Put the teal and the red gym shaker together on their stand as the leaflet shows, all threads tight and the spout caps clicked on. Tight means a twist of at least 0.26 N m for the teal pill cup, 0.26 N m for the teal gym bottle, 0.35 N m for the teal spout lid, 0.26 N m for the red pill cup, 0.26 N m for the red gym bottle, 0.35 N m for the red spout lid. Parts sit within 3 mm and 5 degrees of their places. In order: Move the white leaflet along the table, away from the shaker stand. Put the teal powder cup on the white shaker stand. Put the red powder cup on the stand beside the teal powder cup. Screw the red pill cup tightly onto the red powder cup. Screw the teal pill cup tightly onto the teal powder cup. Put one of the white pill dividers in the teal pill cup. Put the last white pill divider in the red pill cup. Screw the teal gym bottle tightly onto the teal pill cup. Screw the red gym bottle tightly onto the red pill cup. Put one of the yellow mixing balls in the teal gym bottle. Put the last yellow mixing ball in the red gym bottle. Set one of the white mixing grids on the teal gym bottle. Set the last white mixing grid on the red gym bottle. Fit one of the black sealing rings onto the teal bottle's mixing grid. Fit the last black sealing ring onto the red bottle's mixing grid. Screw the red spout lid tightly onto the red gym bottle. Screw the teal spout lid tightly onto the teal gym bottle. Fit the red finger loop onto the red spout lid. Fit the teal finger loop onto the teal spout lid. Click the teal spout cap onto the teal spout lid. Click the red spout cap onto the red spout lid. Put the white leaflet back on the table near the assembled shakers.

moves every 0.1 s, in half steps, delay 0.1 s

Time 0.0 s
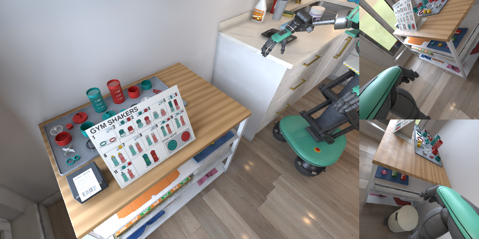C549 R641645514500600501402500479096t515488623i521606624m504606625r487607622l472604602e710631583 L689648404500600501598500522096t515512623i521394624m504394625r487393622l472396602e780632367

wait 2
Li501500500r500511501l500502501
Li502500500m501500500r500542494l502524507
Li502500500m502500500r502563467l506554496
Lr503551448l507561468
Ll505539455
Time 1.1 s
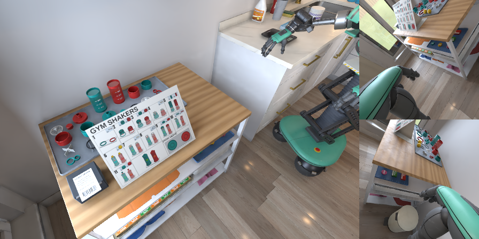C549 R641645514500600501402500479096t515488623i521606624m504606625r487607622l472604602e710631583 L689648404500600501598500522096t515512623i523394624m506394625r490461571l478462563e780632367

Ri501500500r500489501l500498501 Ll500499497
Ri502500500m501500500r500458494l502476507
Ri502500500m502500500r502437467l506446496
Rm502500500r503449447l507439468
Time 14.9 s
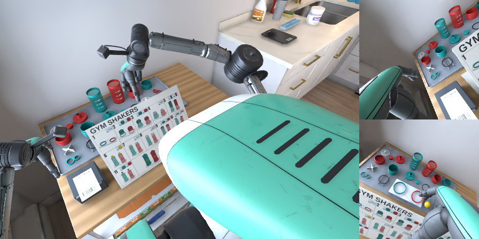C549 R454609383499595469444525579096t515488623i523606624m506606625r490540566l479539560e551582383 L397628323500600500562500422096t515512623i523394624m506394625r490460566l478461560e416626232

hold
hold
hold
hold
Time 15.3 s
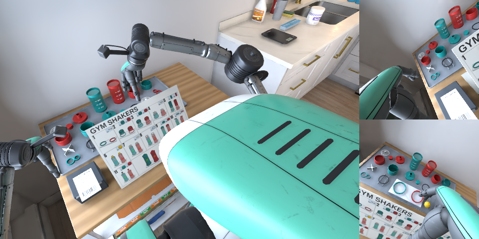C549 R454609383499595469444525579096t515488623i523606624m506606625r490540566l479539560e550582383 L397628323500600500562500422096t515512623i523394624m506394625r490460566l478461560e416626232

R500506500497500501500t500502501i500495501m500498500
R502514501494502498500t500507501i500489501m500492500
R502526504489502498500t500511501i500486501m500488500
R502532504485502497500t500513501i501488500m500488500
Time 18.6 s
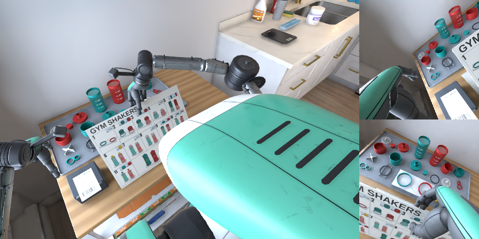C549 R454632383500591458446535577029t515524624i524567625m506568625r490540566l479539560e552593387 L397628323500600500562500422096t515512623i523394624m506394625r490460566l478461560e416626232

Rt500504500i500495500m500495500
Rt500505500i500495500m500495500
Rt500505500i500495500m500495500
Rt500505500i500495500m500495500
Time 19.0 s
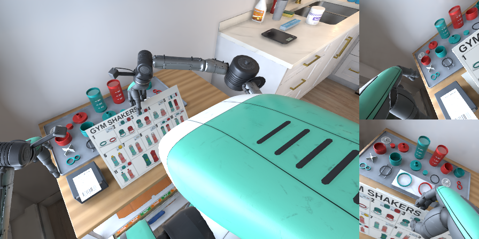C549 R454632383500591458446535577019t515528624i524562625m506563625r490540566l479539560e552593387 L397628323500600500562500422096t515512623i523394624m506394625r490460566l478461560e416626232

Rt500505500i500495500m500495500
Rt500505500i500494500m500495500
Rt499505500i500494500m500495500
Rt499505500i500499500m500495500
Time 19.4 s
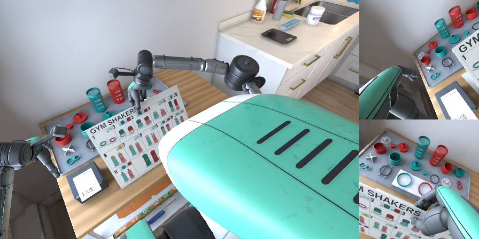C549 R454632384500591458446535577006t516535625i524555626m506556626r490540566l479539560e552593387 L397628323500600500562500422096t515512623i523394624m506394625r490460566l478461560e416626232

Rt500505500m500495500
Rt500505500m500499500
Rt501508497i499494498m500496497l500500499
Rt502515493i498489496m499491494r500500497l500500497
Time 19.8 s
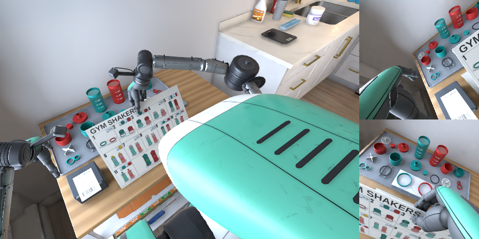C549 R454632384500591458446535577001t515539625i524555626m506554627r490540566l479539560e552593387 L397628323500600500562500422096t515512623i523394624m506394625r490460566l478461560e416626232

R502498497502500501500t502521490i497486495m499487492
R506492492503500502500m499488494r500500497l501500497
R513486484506500506500i497489496r500500497l501501498
R521478473511500509500t503521491l501501498
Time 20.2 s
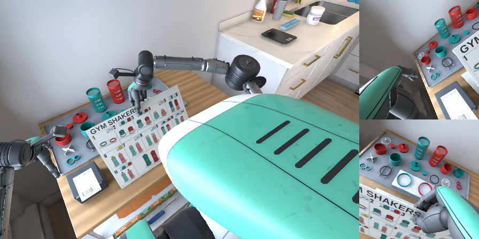C549 R455631382499592460446533577000t515540624i524552625m506553625r490540563l479540556e553593387 L397628323500600500562500422096t515512623i523394624m506394625r490460566l478461560e416626232

R529470464516500513500r500500497l500500498
R537460455519500515500
R541454450519500515500r500501497l500500498e544472498
R538442451520500513500
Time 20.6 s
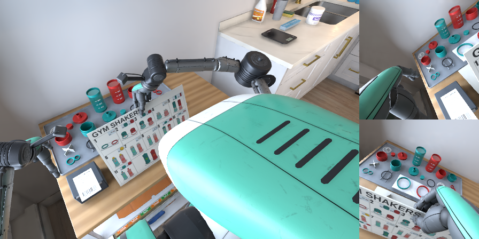C549 R460626376491595470444520580000t515539624i525552625m505552625r490540560l479540554e561590388 L397628323500600500562500422096t515512623i523394624m506394625r490460566l478461560e416626232

R536432454518500512500
R532428466515500510500r500501498l500501498
R525426481510502507500
R522430500503504502500
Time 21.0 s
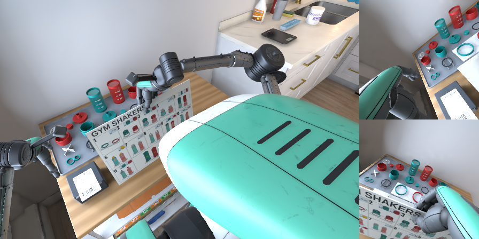C549 R468611366480597484443502582000t515539624i525551625m505553625r490541557l478541552e569583387 L397628323500600500562500422096t515512623i523394624m506394625r490460566l478461560e416626232

R520436516500508500500r499501499l500501499e511476491
R522448529500512500500e514478490
R526460537500516500500e519486493
R532478543500518500500e524496497
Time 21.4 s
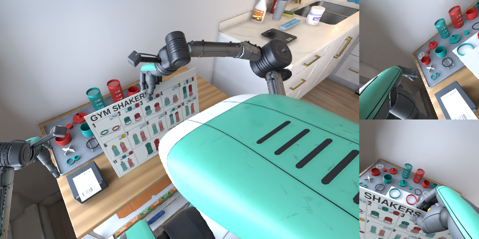C549 R472599369478597486448501585000t515540624i525552626m505553626r490542556l478542551e572578385 L397628323500600500562500422096t515512623i523394624m506394625r490460566l478461560e416626232

R535490548500520500500
R540496556501524498500
R542496559501526498500
R544498563500526500500
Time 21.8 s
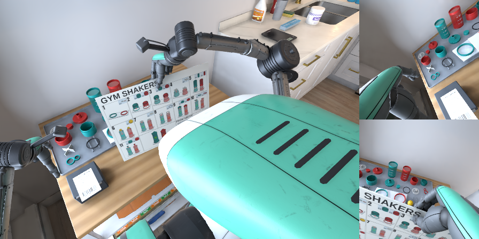C549 R481597382477597490464501593000t515540624i525552626m505553626r490542556l478542551e578579385 L397628323500600500562500422096t515512623i523394624m506394625r490460566l478461560e416627232

R546498567500528500500
R549498571502530501500e531506497
R549498574501530498500e529504496
R550496577501532498500e528508497
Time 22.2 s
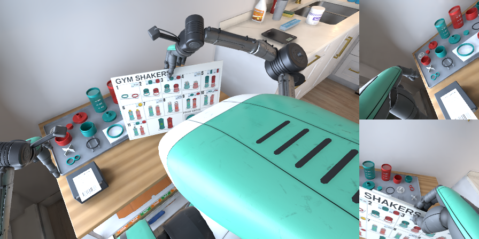C549 R491597397474597495485501599000t515540624i525552626m505553626r490542556l478542551e585581384 L397628323500600500562500422096t515512623i523394624m506394625r490460566l478461560e416626232

R551498578501532498500e521508497
R550496579500532500500e519504496
R551498582500532500500
R549496581503532499500
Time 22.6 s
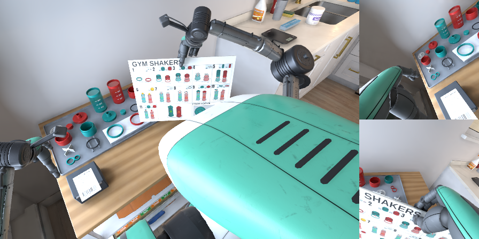C549 R502597415474597501509502600000t515540624i525552626m505553626r490542556l478542551e590583384 L397628323500600500562500422096t515512623i523394624m506394625r490460566l478461560e416626232

R550498579503532499500
R549496578503530499500
R545496576501530498500
R543498572500528500500i496489495m500489493r500501500
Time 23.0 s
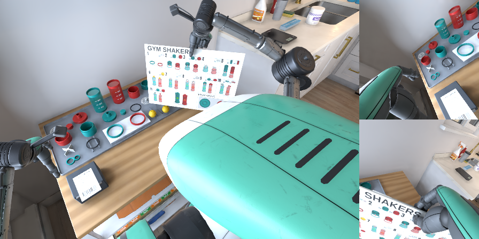C549 R512596431475597507529501596000t515540624i525552626m505553626r490542556l478542551e592585384 L397628323500600500562500422096t515512623i523394624m506394625r490460566l478461560e416626232

R541498568502526501500e494498501
R539498564503524499500e493494500
R536494561503524499500e487492501
R532496553501520498500
